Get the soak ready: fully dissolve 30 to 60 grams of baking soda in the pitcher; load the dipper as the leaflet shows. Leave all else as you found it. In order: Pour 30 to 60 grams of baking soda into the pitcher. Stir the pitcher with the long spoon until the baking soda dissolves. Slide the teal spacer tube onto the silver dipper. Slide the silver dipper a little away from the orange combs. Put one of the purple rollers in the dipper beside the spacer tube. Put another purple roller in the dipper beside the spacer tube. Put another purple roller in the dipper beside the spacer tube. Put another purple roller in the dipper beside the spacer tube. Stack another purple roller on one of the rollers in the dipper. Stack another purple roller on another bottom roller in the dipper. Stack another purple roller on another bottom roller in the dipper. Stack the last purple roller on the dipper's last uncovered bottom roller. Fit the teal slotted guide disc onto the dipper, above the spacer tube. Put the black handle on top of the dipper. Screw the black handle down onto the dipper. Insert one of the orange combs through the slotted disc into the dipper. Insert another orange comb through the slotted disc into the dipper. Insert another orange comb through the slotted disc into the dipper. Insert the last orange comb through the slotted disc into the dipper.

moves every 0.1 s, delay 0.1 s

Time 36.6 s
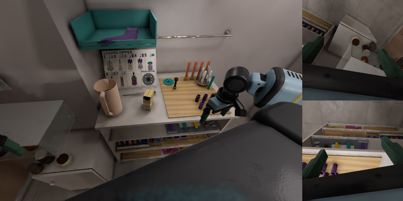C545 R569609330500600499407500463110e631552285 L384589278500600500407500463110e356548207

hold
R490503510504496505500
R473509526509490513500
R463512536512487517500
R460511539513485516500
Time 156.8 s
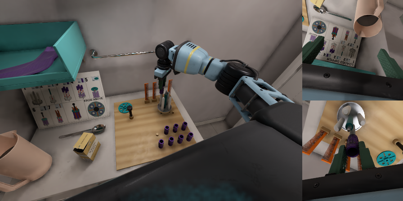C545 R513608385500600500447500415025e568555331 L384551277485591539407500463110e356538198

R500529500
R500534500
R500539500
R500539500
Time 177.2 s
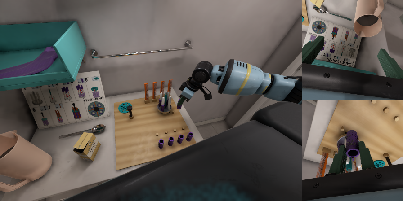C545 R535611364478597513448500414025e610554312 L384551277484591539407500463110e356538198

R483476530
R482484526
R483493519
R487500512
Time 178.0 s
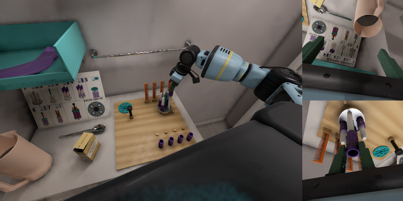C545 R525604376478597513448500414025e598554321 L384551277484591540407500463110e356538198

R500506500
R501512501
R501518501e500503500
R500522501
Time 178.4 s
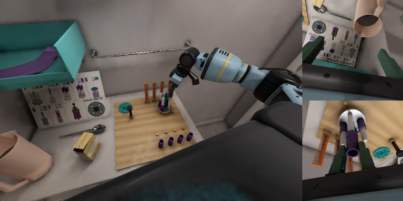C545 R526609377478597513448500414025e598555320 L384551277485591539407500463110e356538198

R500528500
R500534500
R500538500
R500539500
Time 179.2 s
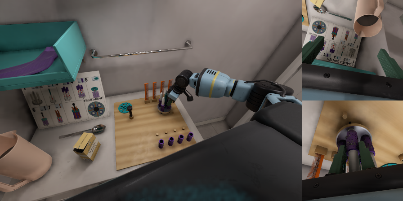C545 R526635376478597513448500415025e595565319 L384551276484591539407500463110e356538198

R500503500
hold
hold
hold
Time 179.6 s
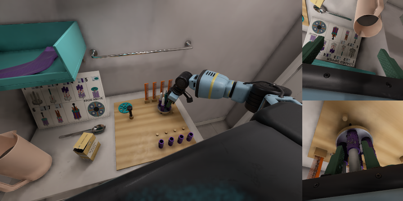C545 R526636376478597513448500414036e595566319 L384551276484591540407500463110e356538198

hold
R500478500e504488502
R500456499e508480502
R499451497e508480501
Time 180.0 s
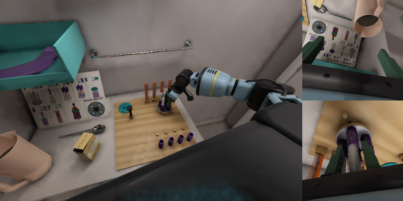C545 R526626376478597514448500414036e597561320 L384551276484591539407500463110e356538197

R497460491499500499509
R495475481498500498500
R492491470498500497500
R489505460497500496500
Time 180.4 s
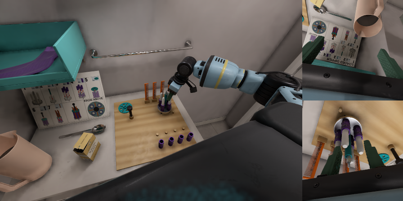C545 R523615368480597512448500414045e599557319 L384551276485591539407500463110e356538198

R488512454497501495500
R487515451497501495500
R487515452496500495500
R487515452496500495500e491506503
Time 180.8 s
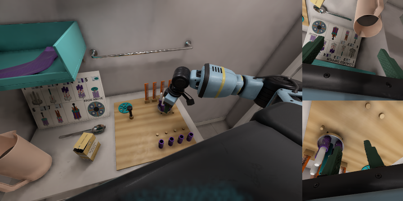C545 R519619350487599508447500415045e599559319 L384551276485591539407500463110e356538198

R487515452497500495500
R487515452497500495500
R487516452496500495500
R489516458497500495500
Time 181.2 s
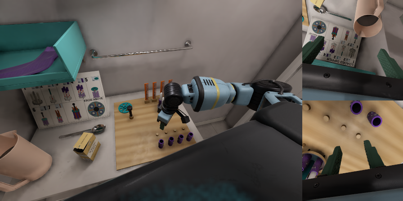C545 R512627326496600503447500415045e592565321 L384551277485591539407500463110e356538198

R491517466497500496500
R494515478
R497511488499500499500
R499506496
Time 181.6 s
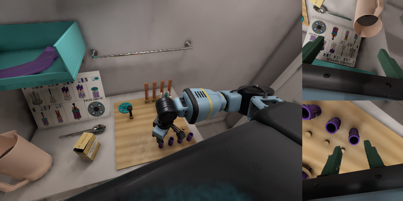C545 R510633316500600500447500415045e587570322 L384551277484591539407500463110e356538198

R500503499
hold
R500500500
R500501501
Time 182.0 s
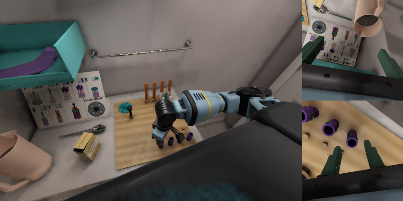C545 R510634315500600500447500415045e586570322 L384551277484591540407500463110e356538198

R500507501
R501514500
R501517500
R501515500
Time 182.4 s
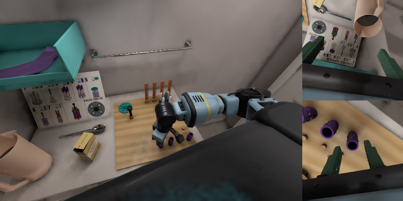C545 R510639315500600500447500415045e586573321 L384551277485591539407500463110e356538198

R501512500e499502500
R500508500
hold
hold
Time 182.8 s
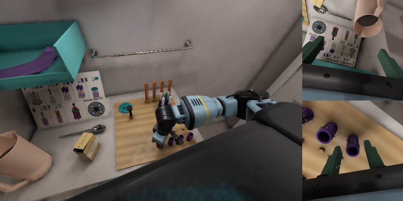C545 R510642315500600500447500415045e586573320 L384551276485591539407500463110e356538198

R500500500500500500476
hold
hold
hold
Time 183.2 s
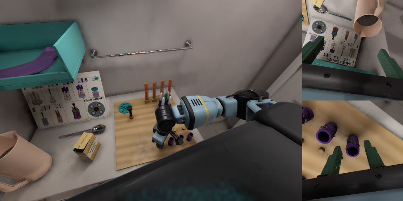C545 R510642315500600500447500415045e586573320 L384551276484591540407500463110e356538198

hold
hold
R500497500
R500479504
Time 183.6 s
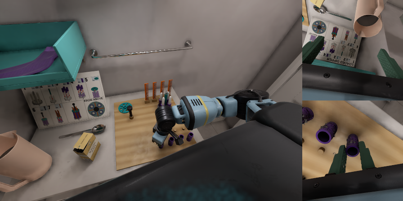C545 R510642315500600500447500415026e586573320 L384551276484591539407500463110e356538198

R500460510500500500495
R499457521
R499463531
R499467540
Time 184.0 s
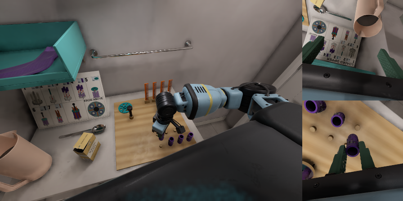C545 R510625324500600500447500415025e587565323 L384551276484591540407500463110e356538198

R499470545
R499472547e493481507
R499473547
R498475548
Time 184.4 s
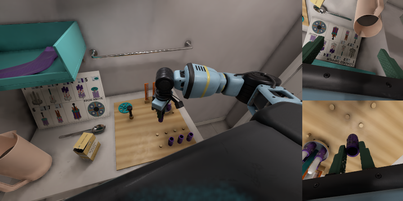C545 R509613345500600500447500415025e584557326 L384551277484590540407500463110e356538198

R499480550
R499484552
R499487553
R499489553
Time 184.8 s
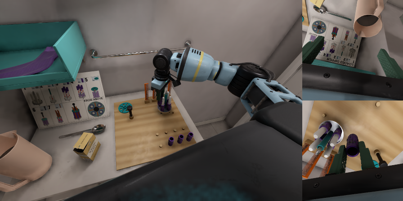C545 R509605367500600499447499415025e576553329 L384551277484591539407500463110e356538198

R500491550
R504496539
R508500526
R510503512
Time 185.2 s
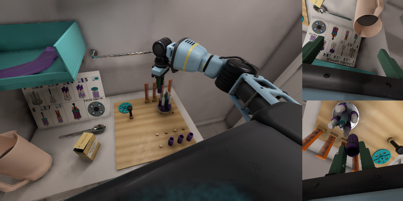C545 R510603383500600499447499415025e567551331 L384551277484591539407500463110e356538198

R510504502e508498499
R506504498
hold
hold
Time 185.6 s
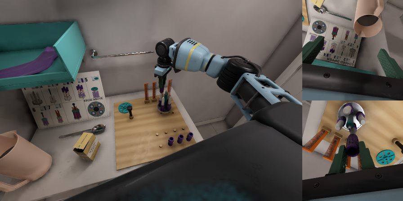C545 R513604385500600500447500415025e568551331 L384551277484591540407500463110e356538198

R500500500
R500501500
R500506500
R500514500
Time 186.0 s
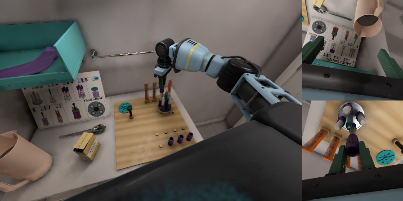C545 R513605385500600500447500415025e568551331 L384551277484591540407500463110e356538198

R500521501
R500525501
R500526500
R500524500
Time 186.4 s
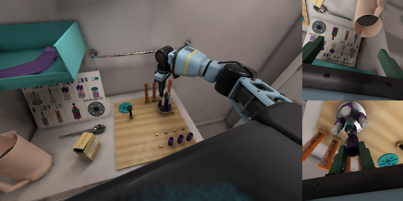C545 R513616385500600500447500415025e568556331 L384551277485591539407500463110e356538198

R499517500
R500510500500500500511
hold
R500501500
